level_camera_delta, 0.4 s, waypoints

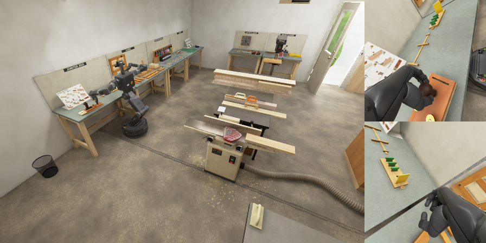R -1128 1223 3258, 0 100 -1, -100 0 -5, 6, tips 18 32 106, 18 62 108, 6 43 74, -10 40 66, -22 39 59. L -1415 1344 2389, 1 100 0, 36 0 -93, 33, tips 17 -23 124, 24 -69 125, 6 -72 125, -10 -43 56, -22 -42 51. Base. Camera 2289, -1 59 80, 100 1 0

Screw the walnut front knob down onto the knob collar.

R500500500500500500499t500499500i500500500m500500500r500500500l500500500 L498499501501566500485t500476494i498511497m500513495r500500500l500500500
